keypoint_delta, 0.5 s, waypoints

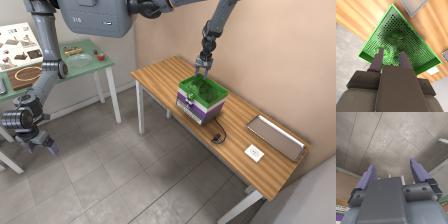R -495 717 407, 0 100 0, -100 0 10, 94. L 251 630 918, -1 100 0, 94 1 -34, 44. Base. Camera 876, 5 73 69, 100 -7 0

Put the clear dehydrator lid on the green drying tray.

R500500500 L569501632502499537498499462
